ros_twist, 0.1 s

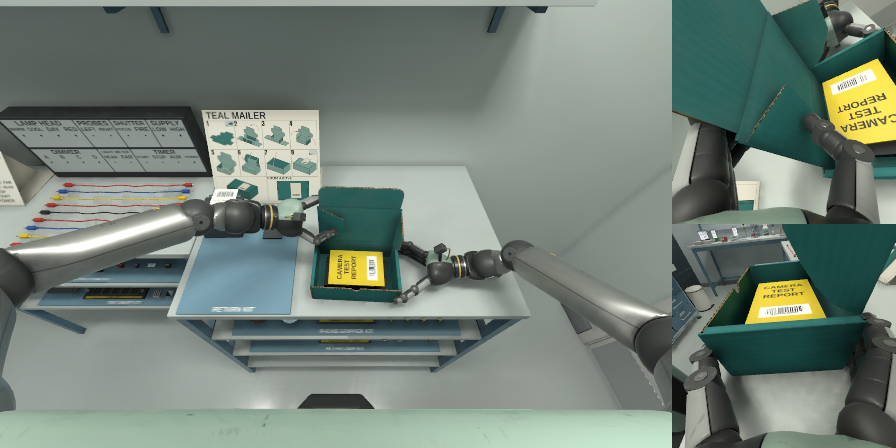R 482 -160 895, 5 97 -24, 100 -5 0, 126, tips 0 -82 141, 23 83 142, 0 81 142, -23 80 143. L 566 10 1015, 26 -89 -36, -76 5 -65, 44, tips 0 32 145, 23 -30 147, 0 -30 147, -23 -30 146. Base. Head 0 52. Camera 130 -1 1558, 61 0 -79, 0 -100 0

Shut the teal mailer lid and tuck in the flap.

right_twist: {linear: {x: 0.000, y: 0.000, z: 0.000}, angular: {x: 0.00, y: 0.00, z: 0.00}}
right_gripper: {position: 0.126}
right_thumb: {thumb_x: 0.000, thumb_y: 0.000, thumb_z: 0.000}
right_index: {index_x: 0.000, index_y: 0.000, index_z: 0.000}
right_middle: {middle_x: 0.000, middle_y: 0.000, middle_z: 0.000}
right_ring: {ring_x: 0.000, ring_y: 0.000, ring_z: 0.000}
left_twist: {linear: {x: 0.012, y: -0.003, z: -0.002}, angular: {x: 0.02, y: -0.22, z: 0.08}}
left_gripper: {position: 0.044}
left_thumb: {thumb_x: 0.000, thumb_y: 0.000, thumb_z: 0.000}
left_index: {index_x: 0.000, index_y: 0.000, index_z: 0.000}
left_middle: {middle_x: 0.000, middle_y: 0.000, middle_z: 0.000}
left_ring: {ring_x: 0.000, ring_y: 0.000, ring_z: 0.000}
cmd_vel: {linear: {x: 0.000, y: 0.000}, angular: {z: 0.00}}
head: {pan: 0.00, tilt: 0.00}
